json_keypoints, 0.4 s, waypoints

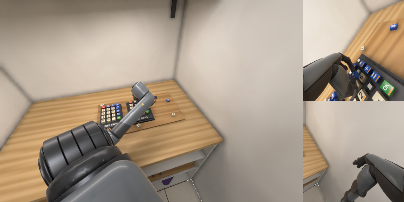R 449 -54 408, 0 1 -100, 100 -1 0, 96, tips 17 -13 122, 29 106 123, 6 107 125, -18 107 121. L 413 566 65, -15 14 -98, -60 -80 -2, 6, tips 16 -30 107, 25 -61 109, 6 -45 63, -13 -42 57. Base. Head 50 42. Camera 104 64 607, 48 57 -67, 76 -65 0
{"right": {"points": [449.0, -54.8, 528.5, 391.3, -53.6, 408.4, 507.3, -54.8, 408.6], "thumb": [16.9, -12.7, 121.9], "index": [29.1, 106.0, 123.5], "middle": [5.6, 107.0, 124.6], "ring": [-18.0, 106.8, 121.1]}, "left": {"points": [431.3, 548.9, 182.7, 405.2, 555.1, 65.0, 421.1, 576.3, 65.6], "thumb": [16.0, -29.8, 107.3], "index": [25.2, -60.7, 109.0], "middle": [5.6, -44.7, 63.3], "ring": [-13.5, -42.0, 56.8]}, "base": [0.0, 0.0, 0.000], "head": [0.868, 0.730]}

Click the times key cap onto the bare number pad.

{"right": {"points": [449.4, -54.8, 528.3, 391.5, -53.5, 408.3, 507.5, -54.8, 408.4]}, "left": {"points": [491.4, 588.8, 177.2, 465.2, 589.3, 59.7, 470.2, 608.7, 60.4], "thumb": [20.8, -46.8, 99.3], "index": [24.2, -43.7, 98.0], "middle": [5.6, -45.0, 63.3], "ring": [-13.4, -42.6, 56.1]}}
